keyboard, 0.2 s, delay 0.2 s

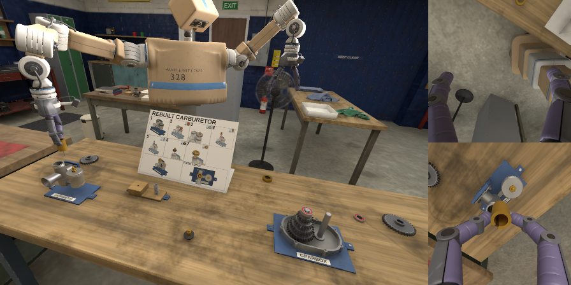R -519 316 609, 1 100 0, 45 0 -89, 22, tips 0 -18 146, 0 21 146. L 327 151 909, 0 100 0, -96 0 -27, 126, tips 0 75 146, 0 -74 147. Base. Camera 544, 2 44 90, 100 -5 0

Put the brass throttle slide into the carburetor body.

R> a5 f16 e1 x14
